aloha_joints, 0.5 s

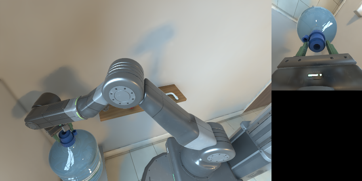R joints 6 59 55 0 66 -150, 704 -136 827, 0 0 -100, 59 81 0, 65. Torso joints 398. Base. Camera 402 235 1465, -8 -74 -67, -100 5 6
[0.108, 1.030, 0.955, -0.004, 1.151, -2.614, 0.59, 0.398, 0.000, 0.000, 0.000]

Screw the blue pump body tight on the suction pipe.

[0.106, 1.029, 0.956, -0.004, 1.152, -2.613, 0.37, 0.398, 0.000, 0.000, 0.000]
